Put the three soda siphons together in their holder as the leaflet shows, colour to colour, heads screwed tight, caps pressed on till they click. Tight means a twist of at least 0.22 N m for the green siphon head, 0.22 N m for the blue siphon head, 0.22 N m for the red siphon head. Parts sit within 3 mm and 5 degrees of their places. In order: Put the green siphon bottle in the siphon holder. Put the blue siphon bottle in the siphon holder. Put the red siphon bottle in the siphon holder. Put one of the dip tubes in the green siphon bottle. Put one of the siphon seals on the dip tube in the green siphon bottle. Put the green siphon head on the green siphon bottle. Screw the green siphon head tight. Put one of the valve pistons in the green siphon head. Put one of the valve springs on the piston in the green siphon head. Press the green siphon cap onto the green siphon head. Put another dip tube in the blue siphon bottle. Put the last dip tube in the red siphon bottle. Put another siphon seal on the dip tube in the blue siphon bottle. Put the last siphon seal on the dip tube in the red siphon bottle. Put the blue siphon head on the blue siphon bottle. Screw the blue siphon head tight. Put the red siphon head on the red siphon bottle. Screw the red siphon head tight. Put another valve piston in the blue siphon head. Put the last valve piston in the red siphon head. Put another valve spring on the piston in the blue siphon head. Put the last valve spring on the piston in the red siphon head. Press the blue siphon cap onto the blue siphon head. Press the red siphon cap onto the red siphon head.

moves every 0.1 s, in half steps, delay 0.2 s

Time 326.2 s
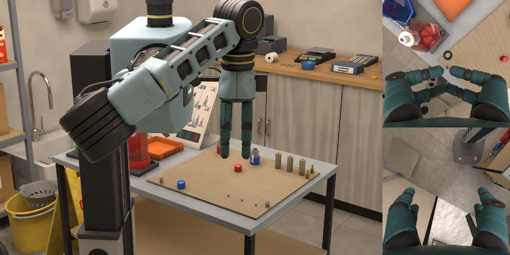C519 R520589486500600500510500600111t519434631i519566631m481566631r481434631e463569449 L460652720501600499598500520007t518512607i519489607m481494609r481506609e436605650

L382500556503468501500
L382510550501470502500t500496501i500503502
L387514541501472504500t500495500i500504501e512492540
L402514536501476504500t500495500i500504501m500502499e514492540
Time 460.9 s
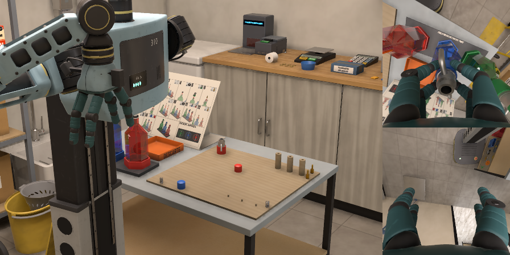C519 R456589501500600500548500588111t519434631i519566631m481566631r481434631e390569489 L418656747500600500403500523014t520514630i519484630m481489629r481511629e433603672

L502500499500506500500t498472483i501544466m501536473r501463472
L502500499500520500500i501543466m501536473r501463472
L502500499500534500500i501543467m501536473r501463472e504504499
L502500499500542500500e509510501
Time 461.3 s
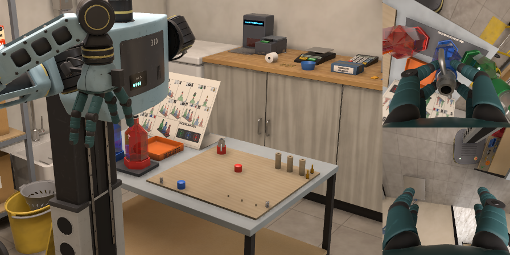C519 R456589501500600500548500588111t519434631i519566631m481566631r481434631e390569489 L418657747500600500404500526014t520514629i519484630m481489629r481510629e433602672

L504502499500544500500t498476487i501539473m501531479r501468478
L502502499500544500500t498478488i501537475m502529481r502469480
L502502499501544502500t498475486i501540471m502533477r502466476
L501502497501546502500t497472484i501544466m501536473r501462472
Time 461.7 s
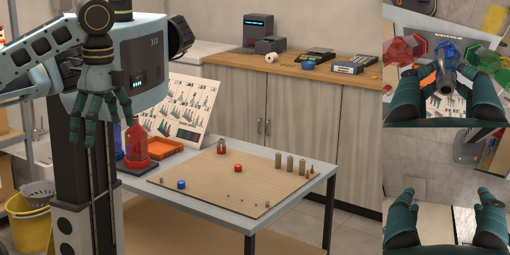C519 R456589501500600500548500588111t519434631i519566631m481566631r481434631e390569489 L418657747501600500413501549014t520514629i519484630m481489629r481511629e434603672

L501502497500546500500i501544466m502536473r501462472e499500496
L501502497500546500500t497473484i501543466m502535473r502462471
L502502499500546500500t498473484i500542469m500537471r500461469
L502500499500546500500
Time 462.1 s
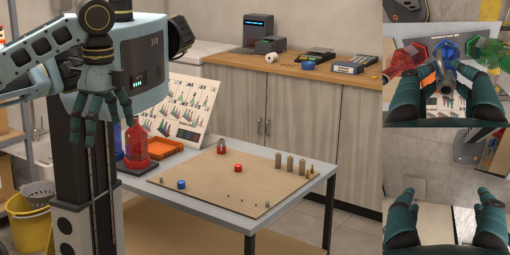C519 R456589501500600500548500588111t519434631i519566631m481566631r481434631e390569489 L418657747500600500428500569012t520513629i519484630m481490629r481511630e433603672

L501500497500540500500
L501500497500528500500
hold
hold
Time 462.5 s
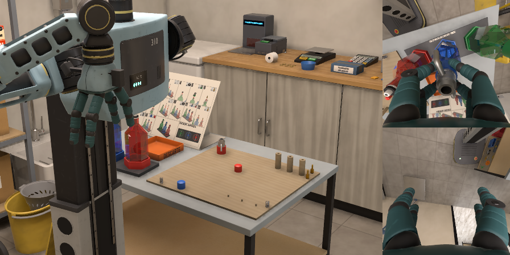C519 R456589501500600500548500588111t519434631i519566631m481566631r481434631e390569489 L418657747500600500444500583010t523511628i519484630m481492628r481511630e433602672

hold
Lt496476485m500533473r500462470
Lt497482489i500534479m500525482r500470479
Lt496501499i500511495m500502497r500494496
Lt496516502i500490500m500482502r500515501
Lt495519503i500487501m500477503r500519502
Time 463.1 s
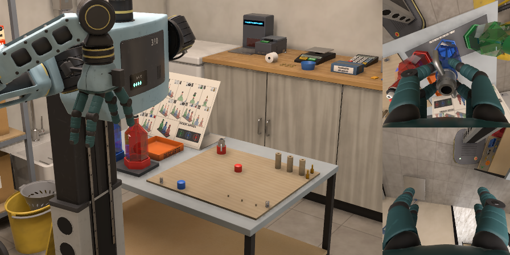C519 R456589501500600500548500588111t519434631i519566631m481566631r481434631e390569489 L418657747500600500446500584012t523511628i519483630m481493628r481512629e432602672

Lt496520503i500485501m500474503r500519502
Lt498509501i500490501r500510501
L503500501t500501500i500497500m500495500r500503500
Li500501500m500502500
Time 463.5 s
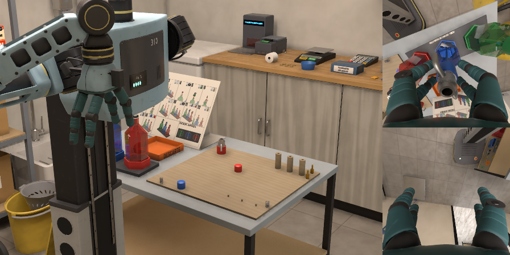C519 R456589501500600500548500588111t519434631i519566631m481566631r481434631e390569489 L418657746500600500446500584045t518532631i519470631m481469631r481530631e432602672

L503492501r500499500
L503480501t500499500
L503462501
L504446501
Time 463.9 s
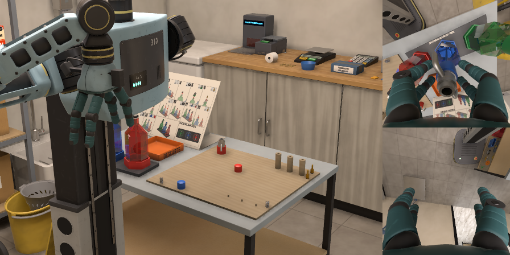C519 R456589501500600500548500588111t519434631i519566631m481566631r481434631e390569489 L418656747500600500447500585043t519530631i519471631m481470631r481530631e432601672

L515430501500498500500
L529420503500496500500
L552418509500492500500
L574426512498490501500e505494520
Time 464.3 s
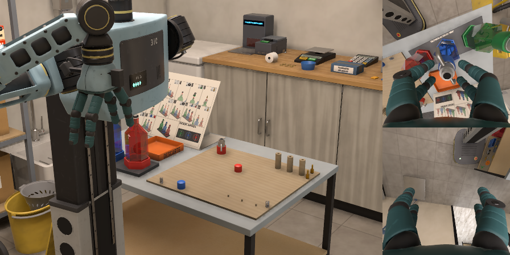C519 R456589501500600500548500588111t519434631i519566631m481566631r481434631e390569489 L420645747500600500446500584042t519529631i519471631m481471631r481529631e430598672

L590442515498488501500
L594456516497486499500
L581470514499488498500
L563482512499490498500
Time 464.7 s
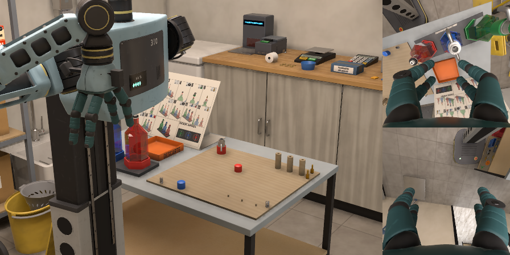C519 R456589501500600500548500588111t519434631i519566631m481566631r481434631e390569489 L432635749499600500441499580042t519529631i519471631m481471631r481529631e431598675

L538490506
hold
hold
hold
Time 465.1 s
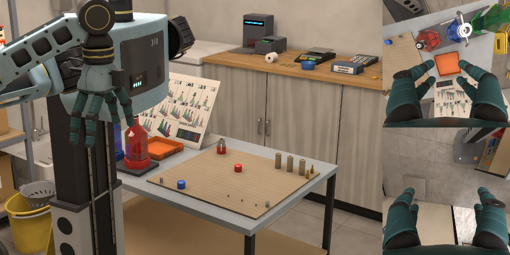C519 R456589501500600500548500588111t519434631i519566631m481566631r481434631e390569489 L440632750500600500437500578042t519529631i519471631m481471631r481529631e433598677

hold
R502504499 L502504499
R502516499e500516500 L502518499e502518499
R502534499e498532501 L502536499e502536499
R503552501e498548501 L503552501e502550499
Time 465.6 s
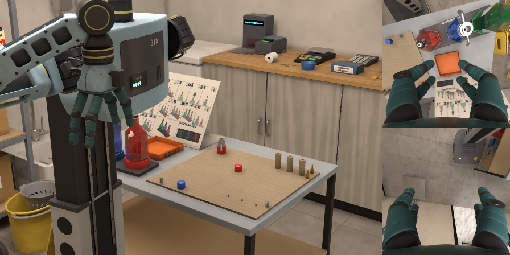C519 R456589501500600500548500588111t519434631i519566631m481566631r481434631e390569489 L440632750500600500437500578042t519529631i519471631m481471631r481529631e433598677

R504562501e497552503 L503560501e500554500
R504560501e498554501 L503558501e500556500
R504548499e503554497 L502548499e498554501
R502528499e505540496 L502528499e498536501
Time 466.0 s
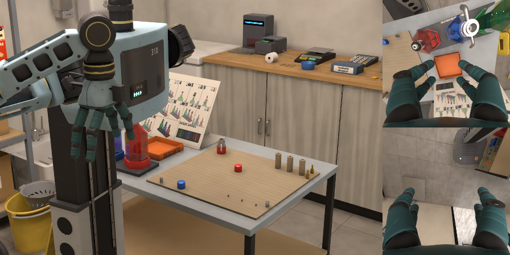C519 R456599501500600500548500588111t519434631i519566631m481566631r481434631e389577489 L440642750500600500437500578042t519529631i519471631m481471631r481529631e433607677

Le500520500
hold
hold
hold
